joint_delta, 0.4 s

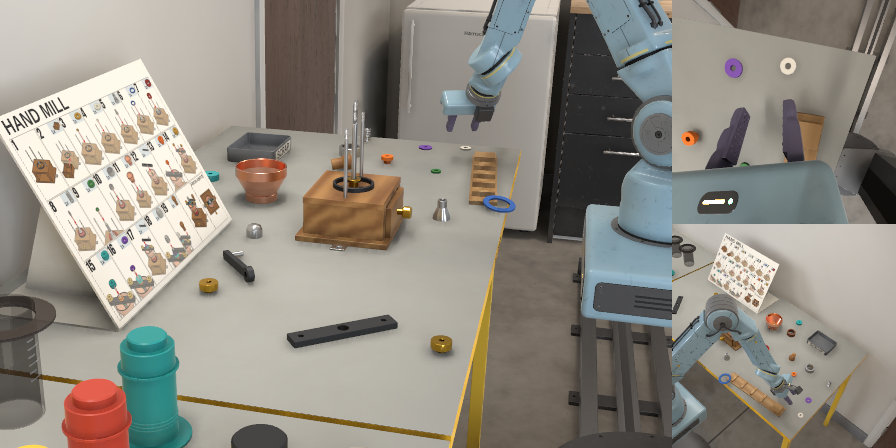R joints 32 31 -8 126 -129 17 -34, 421 -355 830, 23 -54 -81, -92 -40 0, 41. Torso joints 427. Base. Camera 232 1560 1312, 23 -91 -35, -97 -25 2

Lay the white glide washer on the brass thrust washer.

R503564437425588462479500
